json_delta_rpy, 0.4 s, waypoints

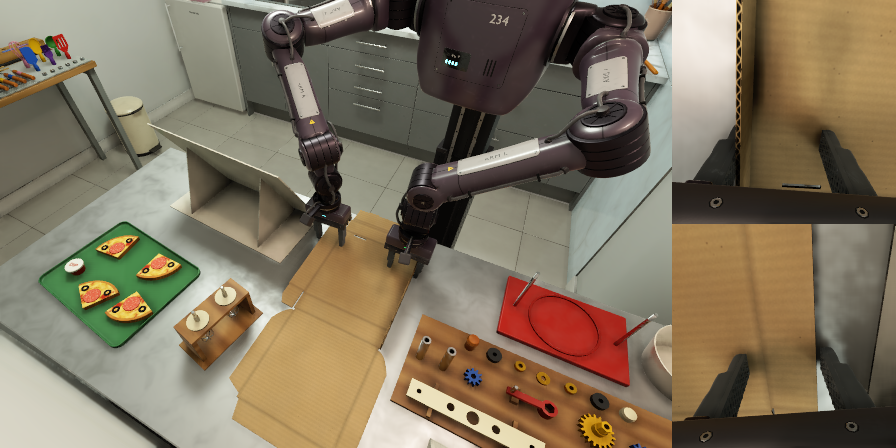R 453 -164 17, -1 6 -100, 13 -99 -6, 60. L 427 47 14, 0 -3 -100, 13 -99 3, 60. Base. Camera 966 204 750, -56 -38 -73, -57 82 0

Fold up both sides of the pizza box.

{"right": {"position": {"x": -1.7, "y": 17.3, "z": 14.0}, "rotation": {"roll": 0.5, "pitch": 0.1, "yaw": 0.0}}, "left": {"position": {"x": -0.2, "y": 0.7, "z": -6.6}, "rotation": {"roll": 1.0, "pitch": 0.2, "yaw": 0.1}}, "base": {"forward": 0.0, "left": -0.2, "turn_left": -0.1}}
